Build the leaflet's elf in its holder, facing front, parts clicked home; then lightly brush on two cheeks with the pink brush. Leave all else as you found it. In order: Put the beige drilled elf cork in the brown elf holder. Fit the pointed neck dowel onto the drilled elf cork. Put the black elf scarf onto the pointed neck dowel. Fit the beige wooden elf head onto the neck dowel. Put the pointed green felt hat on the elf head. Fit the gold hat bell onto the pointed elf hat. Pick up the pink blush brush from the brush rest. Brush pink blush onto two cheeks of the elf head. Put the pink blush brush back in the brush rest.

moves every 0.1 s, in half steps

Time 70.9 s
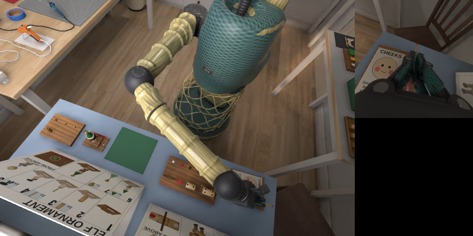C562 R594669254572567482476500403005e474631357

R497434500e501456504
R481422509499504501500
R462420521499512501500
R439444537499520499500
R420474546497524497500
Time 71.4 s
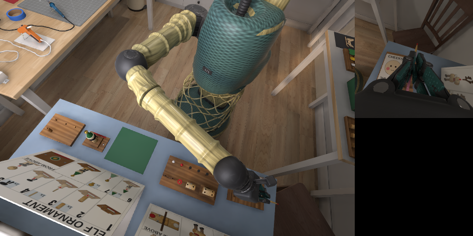C562 R586651259570567475467499406005e466616364

R410496550497526497500
R407502553497526497500e415448581
R407504553499526499500
R407504553499528499500
R409504551499528499500
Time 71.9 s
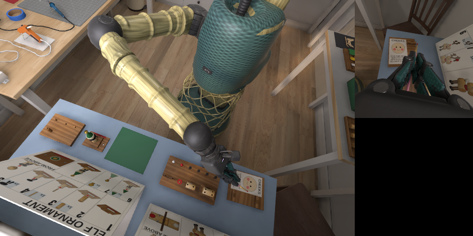C562 R561651273562564455443497418005e443601387

R409502551499528499500
R409502551499528501500e472412591
R409504551499528501500e486402591
R410504553499528499500e502396591
R409502554499528499500e505408588
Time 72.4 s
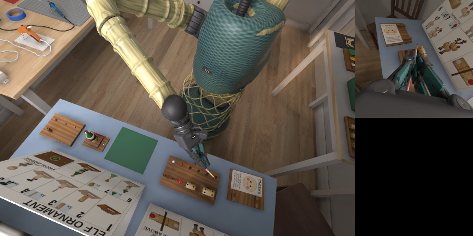C562 R535652287549561438423497436005e437577412

R412502552499526501500e494438582
R412504549499526501500e471482578
R412506549499528499500e450520579
R410504550499530499500e440542582
R410504550497530500500e439552584
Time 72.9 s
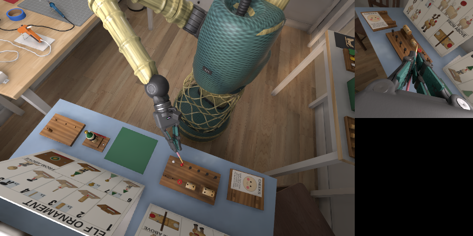C562 R513653300534560427411497455005e427574435

R410504550497528500500e446554586
R407504550497528500500e453550587
R409504551499528499500
R409504551499528499500
R409504551497530500500
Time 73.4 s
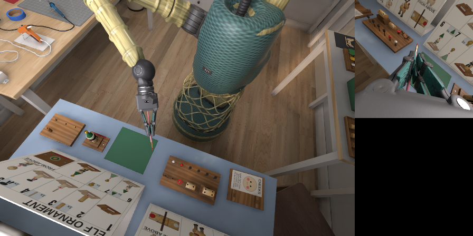C562 R485654316513557419402497483005e415587459

R409504551497530500500
R407504553497530500500
R407504553497530500500
R409506551499528499500
R406506551499528499500
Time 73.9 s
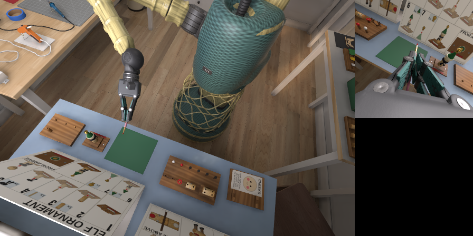C562 R463655329493554416400498507005e411597483

R407506550499530499500
R414514536499528501500
R421526518499524501500
R443532498500516500500e491532502
R468532483e491522481
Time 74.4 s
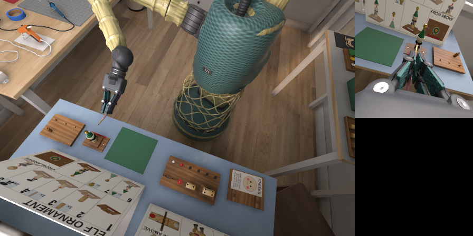C562 R438661338474553419405500531005e409606494

R488524481
R495512488
R499504496
hold
hold
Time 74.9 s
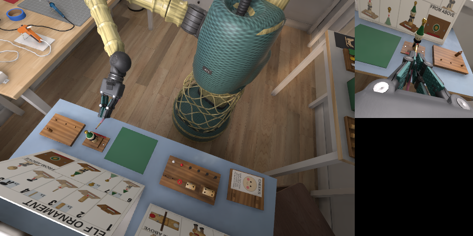C562 R436664336473553420405500532005e408608491

R501498499
hold
hold
hold
R504500496500504500500
R507500490500510500500
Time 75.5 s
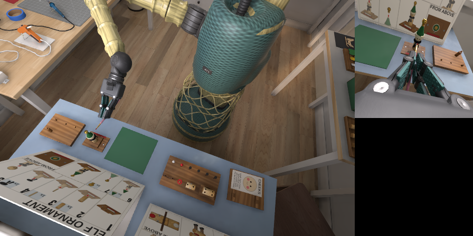C562 R437664335471553420406500534005e408607490

R512500484499516501500
R515502478499520501500
R517504474500524500500
R517504474500524500500
R514500479501520501500
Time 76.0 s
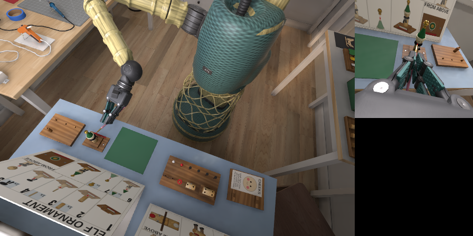C562 R441665329456553427414500552005e408605474

R510500488501514501500
R506500492
R502500496500502500500
R499500499
R499498499
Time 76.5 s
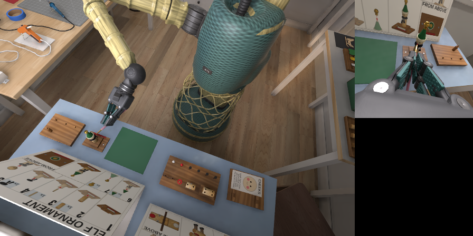C562 R441665327453553430417500556005e408603467

hold
hold
R500500500
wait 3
R499500499
R497500500
R497502500
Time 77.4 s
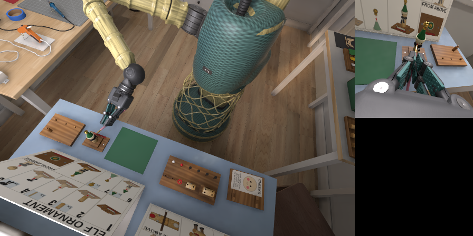C562 R441665327453553430417500556005e408603468

R499502499
R500500494
hold
R502498496
R503496497
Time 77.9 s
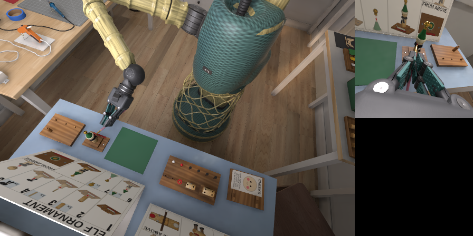C562 R441665327453553430417500556005e408603467

R501496499
R500496500
R499496501
R497498503
R497500503
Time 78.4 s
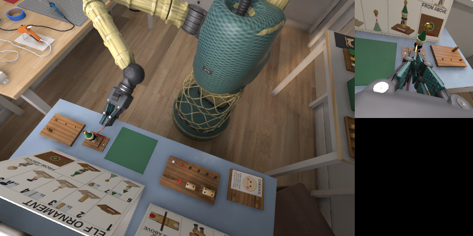C562 R441664327453553429417500555005e409603468

R499502501
R500504500
R500504497
hold
R502500496
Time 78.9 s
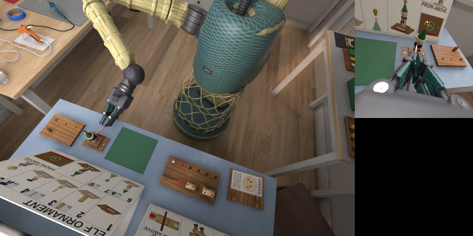C562 R440665327453553430417500556005e408603468

R503500497
R503498497
R501496499
R500496500
R500498503
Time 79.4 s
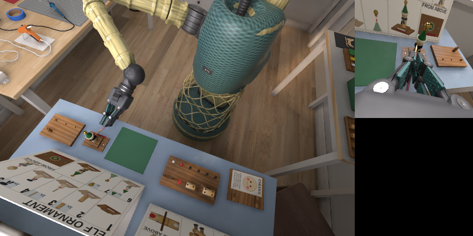C562 R441664327453553430417500556005e409603467

R498498504
R497500503
R497502500
R499504499
R500504497
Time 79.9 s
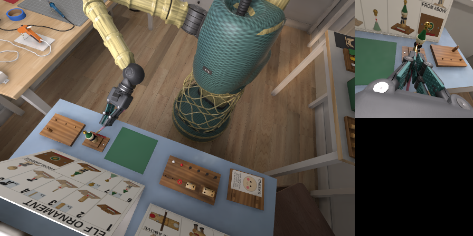C562 R440665327453553429417500555005e408603468

hold
R502500496
R503498497
R503498497
R501496499
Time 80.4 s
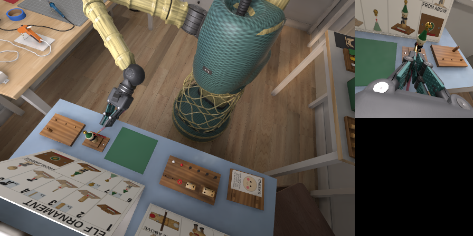C562 R441665326453553430417500556005e409603467

R500496500
R500496503
R498498504
R497500503
R497502500
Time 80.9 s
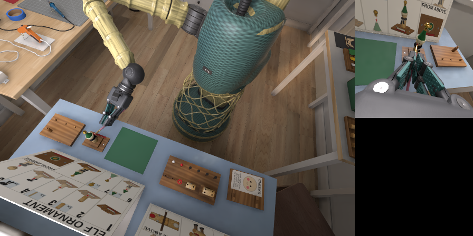C562 R440664327453553429417500555005e408603468

R499504499
hold
R500504497
R502502496
R502500496
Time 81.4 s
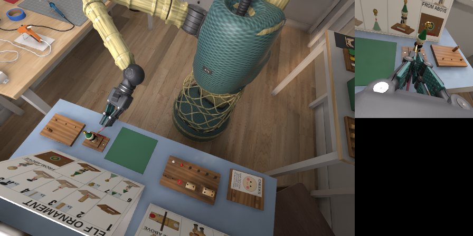C562 R440665327453553430417500556005e408603467

R503496497
hold
R501496501
R500496503
R498498504
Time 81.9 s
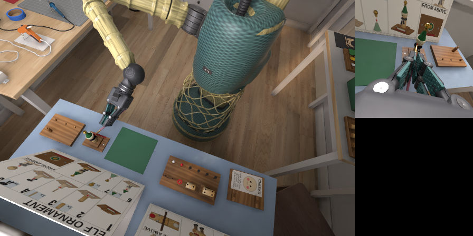C562 R441664327453553430417500556005e409603467

R497502503
hold
R499504499
R500504497
R502502496
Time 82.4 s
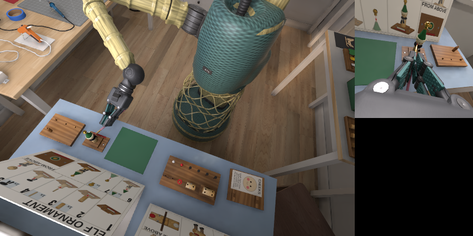C562 R440665327453553429417500555005e408603468

R502500496
R503498497
hold
R501496499
R500496500
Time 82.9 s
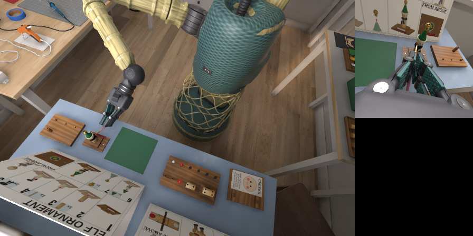C562 R441664326453553430417500556005e409603467

R500496503
hold
hold
hold
R500500500
R497502503
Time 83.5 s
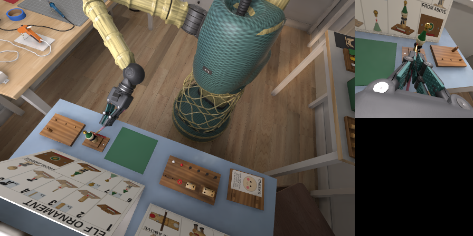C562 R440664327453553429417500555005e409602468

hold
R497504503
hold
R499502499
hold
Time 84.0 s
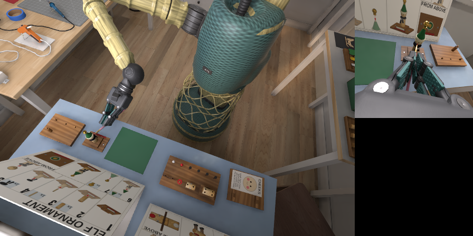C562 R440665327453553429417500556005e408603468

R502500496
R503498497
R503496497
R501496499
R499496501
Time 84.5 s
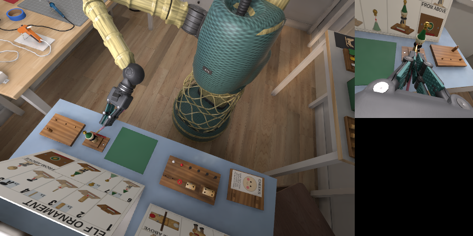C562 R440664327453553430417500556005e409603468

R498498504
R498500504
R499502501
R500504500
R501504499
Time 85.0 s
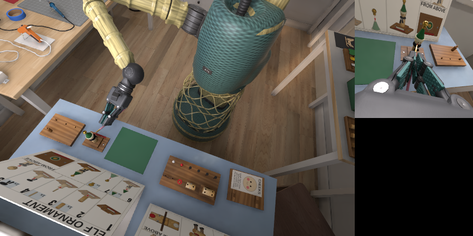C562 R440665328453553430417500556005e408603469

R500502497
R502500496
R502498496
R502498496
R501496499
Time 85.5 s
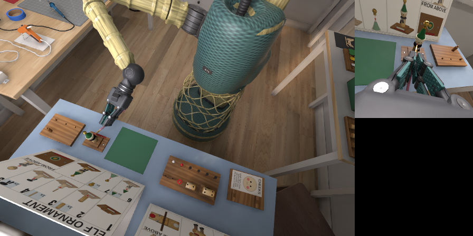C562 R440665327453553430417500556005e408603468

hold
R501496501
R500498503
R497500503
hold
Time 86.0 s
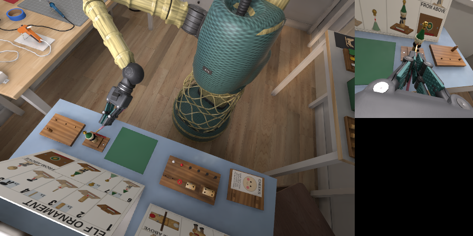C562 R440664328453553430417500556005e408603469

R500502500
R499504499
R500504497
R502502496
R503498494
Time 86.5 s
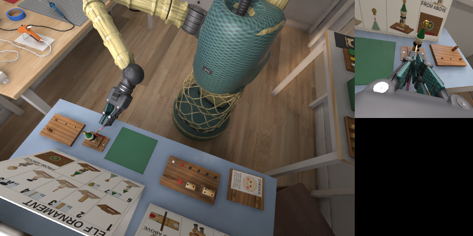C562 R440665327453553430417500556005e408603468

hold
R501496499
R500496500
R501496501
hold
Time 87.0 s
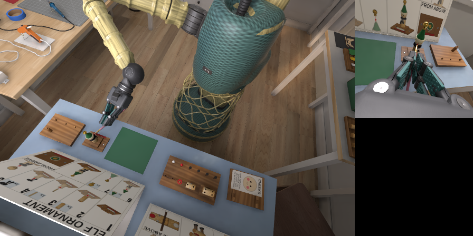C562 R440664327453553430417500556005e409603468

R500498500
hold
hold
R500500500
R504502502
R507504505
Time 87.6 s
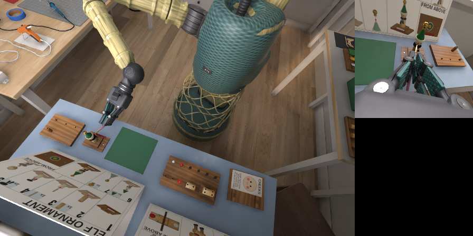C562 R440664328453553430417500556005e409603468

R504504507500496500500
R495502507500488500500
R487500509500482500500
R482500513499476499500
R480498513499472499500
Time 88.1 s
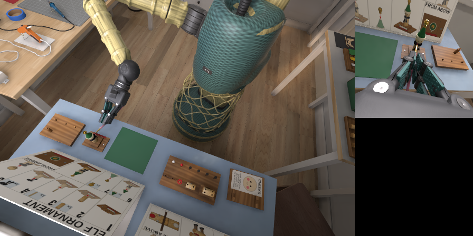C562 R439665330460553425412500547005e408605478

R475500512500470500500
R474502510500470500500
R473500506500472500500
R473498506500472500500
R474498502501474499500
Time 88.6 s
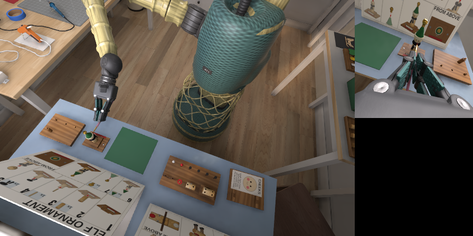C562 R431665332483553417402500519005e409606493

R480498502500478500500
R484498501500484500500
R490498501500492500500
hold
R500498497
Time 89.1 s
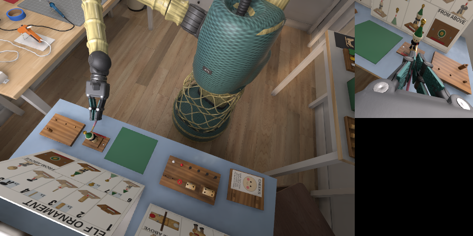C562 R427665333494553415400500507005e411602496

R502498496
hold
hold
hold
R502500496
R502500493500498500500
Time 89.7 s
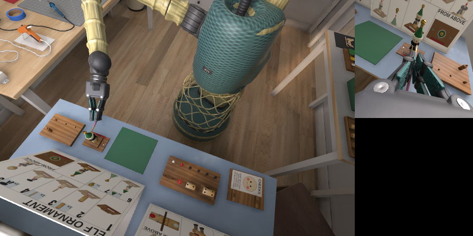C562 R427665332494553415400500507005e411602495

hold
R500498497
hold
hold
hold
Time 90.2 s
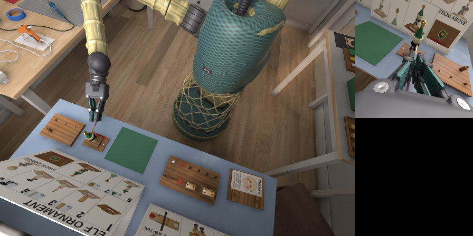C562 R427665331495553415400500506005e411601494

R503498497
hold
R501500499
R501502499
hold
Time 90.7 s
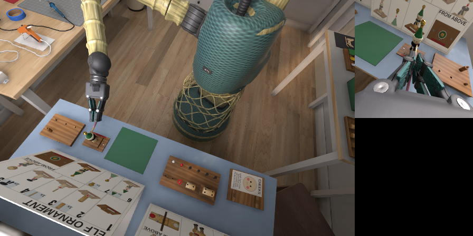C562 R428665331495553415400500506005e411601494

R500502497
R497500497
hold
R499498499
R499496499
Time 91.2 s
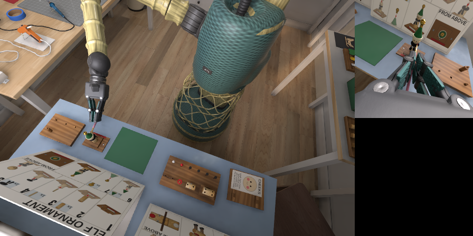C562 R427665331495553415400500506005e411601494

R501496499
R504496502
R506498500
R506500500
R504502499
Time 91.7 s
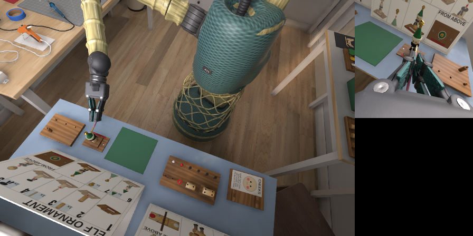C562 R428664331494553415400500507005e411601494

R501504499
hold
R497502497
R497500497
R497498497
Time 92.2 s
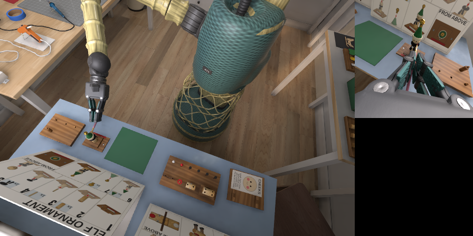C562 R427665331495553415400500506005e411601494

R499496499
R501496501
R503496500
R503496500
R506498500
